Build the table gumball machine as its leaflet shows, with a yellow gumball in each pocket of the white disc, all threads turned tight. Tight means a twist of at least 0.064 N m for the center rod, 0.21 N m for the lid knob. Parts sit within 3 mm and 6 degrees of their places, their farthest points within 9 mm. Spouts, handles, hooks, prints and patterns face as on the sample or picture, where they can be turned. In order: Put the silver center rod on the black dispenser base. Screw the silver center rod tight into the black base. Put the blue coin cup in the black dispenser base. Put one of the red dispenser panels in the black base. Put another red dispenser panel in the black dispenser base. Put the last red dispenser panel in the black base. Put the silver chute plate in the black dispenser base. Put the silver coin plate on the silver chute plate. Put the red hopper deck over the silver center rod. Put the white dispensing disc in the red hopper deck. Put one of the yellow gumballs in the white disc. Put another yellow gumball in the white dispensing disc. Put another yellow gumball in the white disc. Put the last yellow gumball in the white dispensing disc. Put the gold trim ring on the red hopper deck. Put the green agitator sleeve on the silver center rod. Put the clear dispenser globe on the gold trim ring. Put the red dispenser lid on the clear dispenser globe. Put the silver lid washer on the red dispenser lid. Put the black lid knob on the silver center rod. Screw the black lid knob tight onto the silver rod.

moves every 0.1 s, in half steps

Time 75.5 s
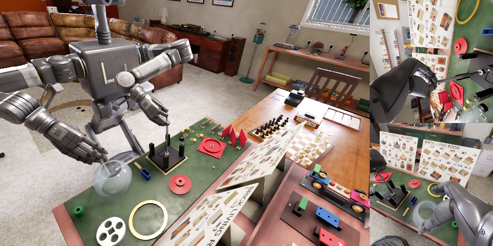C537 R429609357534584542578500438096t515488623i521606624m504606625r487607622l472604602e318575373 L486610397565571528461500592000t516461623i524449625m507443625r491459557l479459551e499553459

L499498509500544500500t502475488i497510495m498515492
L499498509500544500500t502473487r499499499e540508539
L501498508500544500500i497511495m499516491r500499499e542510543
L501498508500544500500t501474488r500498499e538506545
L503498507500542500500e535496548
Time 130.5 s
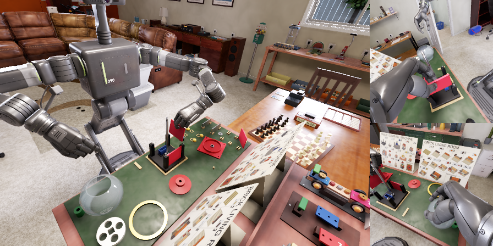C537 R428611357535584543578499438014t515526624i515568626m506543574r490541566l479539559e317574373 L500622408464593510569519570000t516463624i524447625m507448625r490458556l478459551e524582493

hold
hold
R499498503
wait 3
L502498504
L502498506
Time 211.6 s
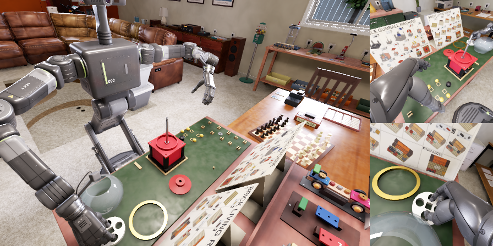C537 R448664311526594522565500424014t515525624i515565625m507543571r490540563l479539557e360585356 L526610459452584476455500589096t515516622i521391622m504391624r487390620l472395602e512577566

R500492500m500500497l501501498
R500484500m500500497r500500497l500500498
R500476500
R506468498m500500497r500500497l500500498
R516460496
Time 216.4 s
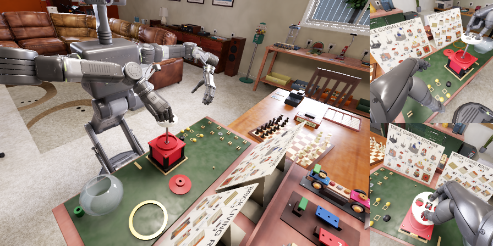C537 R488608397523594524573500431015t515525624i516565625m507545562r490543556l478542551e391546363 L526610459452584475455500589096t515516622i521391622m504391624r487390620l472395602e512576566

R497570499
R497570499e514536492
R497570499e515534494
R498568501
R498566501
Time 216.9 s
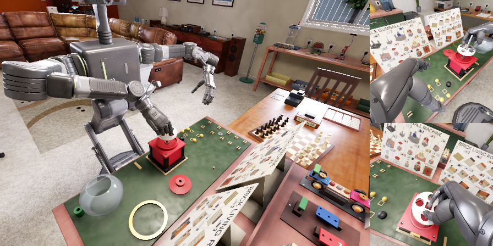C537 R488625397524594525573500431015t515525624i516565625m507545562r490543556l478542551e394555361 L526610459452584475455500589096t515516622i521391622m504391624r487390620l472395602e512576566

R496560502
R497546499
R497534499
R497518499
R497508499
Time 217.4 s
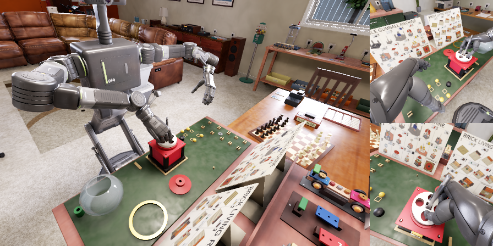C537 R488635397524594525572500431015t515525624i516565625m507545562r490543556l478542551e397563360 L526610459452584476455500589096t515516622i521391622m504391624r487390620l472395602e512576566

hold
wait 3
R496498500
R496502500502500499500
R496506500
R497508499
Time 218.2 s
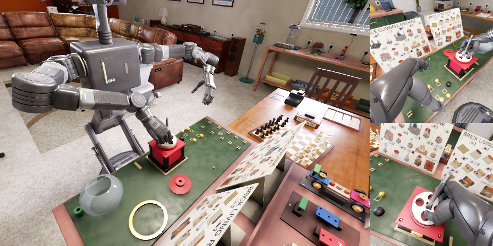C537 R488636397524594525572500431015t515525624i516565625m507545562r490543556l478542551e396564360 L526610459452584475455500589096t515516622i521391622m504391624r487390620l472395602e512576566

R497508499
R498508501
R498508501
R498508501
hold
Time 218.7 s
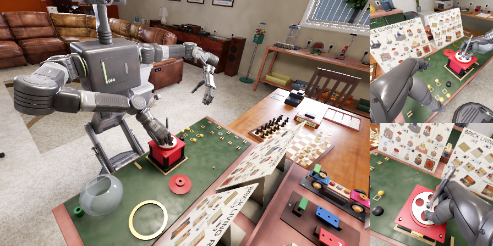C537 R488638397524594525572500431015t515525624i516565625m507545562r490543556l478542551e397566360 L526610459452584475455500589096t515516622i521391622m504391624r487390620l472395602e512576566

hold
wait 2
Lt500499500i501501500m500501500r500508502
Lt500498501i502502501m501502501r500540497l501520506
Lt500497501m502502501r502565472l505552498
R497500499 Li501502502m502502501r502554451l506563471
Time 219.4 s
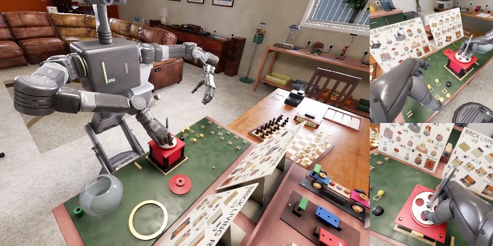C537 R488638397524594525572500431015t516525624i516565625m507545562r490543556l478542551e397566360 L526610459452584475455500589096t515515622i523392623m505392624r487420620l473408607e512576566

Lt500498501r503525453l505541456
Ll502514466
Ll500501484
Lr500500498l501500496
Rt501509498i501491498 L497502497t500495501i500509501m500506500r500500499l501499496
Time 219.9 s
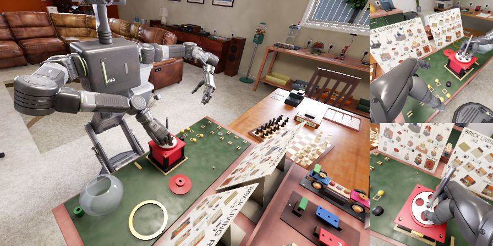C537 R488638397524594525572500431015t516525624i516565625m507545562r490543556l478542551e397566360 L526610459452584475455500589096t515512623i523394624m506393625r490460567l478462562e512576566

R497498499t499500500i500499500 L500510494503500497500t500489501i500514501m500512500r500500499
Rt500499500i500501500 L502522488505500491500t500489501i501513500m500513500l500499498
Rt500499500i500501500 L506536482507500486500t500488500i501511500m500512500
Rt500498500i500502500 L507554475511498480500t500488500i500512500m500512500
Rt500498500i500503500 L509572470513496475500t500488500i500513500m500512500
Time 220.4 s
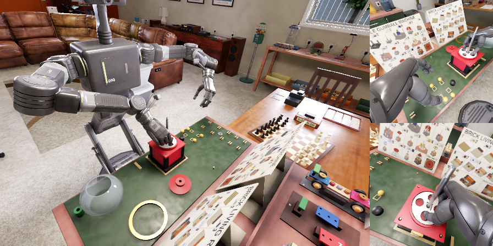C537 R488638397524594525572500431018t516523624i515567626m507545562r490543556l478542551e397566360 L527616457457588479455500589071t515497624i524413625m506410625r490460566l479461560e515578562

R497496499t500495500i500506500m500499504r500500503l501498502 L511582465515496470500t500488500i500506500m500512500e523510462
R497494499t500497500m500498507r500499504l500499503 L513592460516496467500t500491500i500505500m500505500
R495490498t500499500m500498507r500497504l501498505 L514592457518496464500t500497500m500505500
R494484496m500500506r500498505l500499504 L513594460516496467500t500497500
R485478491m500500505r500500504l500500502 L511590465515496470500t500495500i500503500m500504500r500500499l500500499
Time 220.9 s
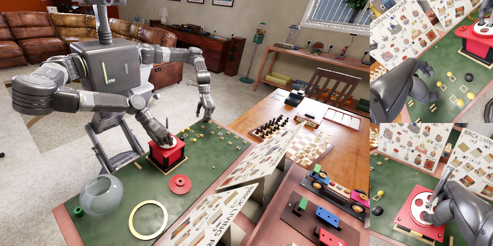C537 R487637397524594525572500431023t515520624i515573626m507543570r490540560l478540555e396565360 L532638448481598491452499588045t515484624i524424625m506423625r490460566l479461560e521582550

R476472484502500499500r500501503l500500502e470476495 L509582470512498473500t500499500i500501500m500501500r499500500l501500500
R461468475504498498500r500500502 L506566478510498478500l501500500
R448466465503498497500r500500502l500500502 L505552485506498484500t500501500i500499500l500500501
R434466456505498496500 L501538491
R420464449507496495500r500500501l501500501 L498522496502500495500r501500500
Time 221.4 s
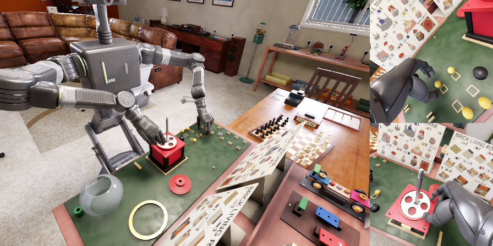C537 R478630390525593527573500432023t515520624i515573626m507543574r490541565l478540559e381561357 L535656442499600499450500587042t515482624i524425625m506425625r489460566l479461560e524589540

R411462444508496494500 L500510500
R408462441508496492500e364496507 Ll500500499
R408464441508496492500e364498518
R407464439508496492500
R410464440508496494500
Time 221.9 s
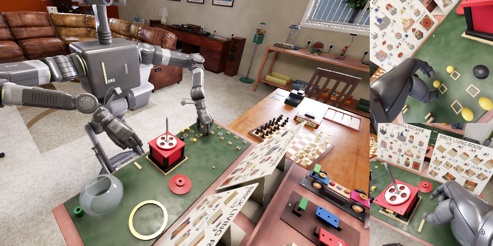C537 R459622377529590534575500434023t515520624i515573626m507543574r490540566l479540559e348560359 L535658442500600500450500587042t515482624i524425625m506425625r490460566l478461559e524590540

R410464440507496495500e380542540
R411464442506494493500 L498498501
R413466443506494493500
R423470452507496495500
R438474461505496496500
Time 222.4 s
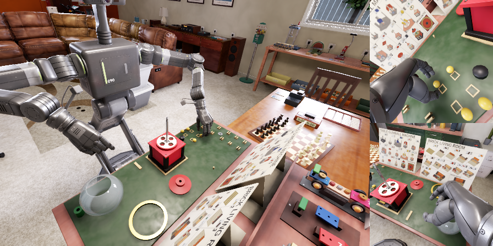C537 R437613363533585540577500436023t515520624i515573626m507543574r490540566l479540559e323571369 L535658442500600500450500587042t515482624i524425625m506425625r491460566l478461559e524590540

R455482471
R469486478502498499500
R482492488
hold
hold
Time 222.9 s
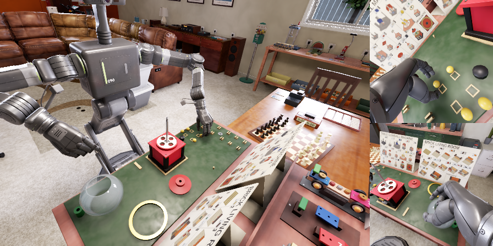C537 R428610357534584542578500438023t515520624i515573626m507543574r490540566l479540559e317574373 L535658442500600500450500587042t515482624i524425625m506425625r490460566l478461559e524590540

R500498500
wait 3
R503500501
L503498501
R503500503
hold
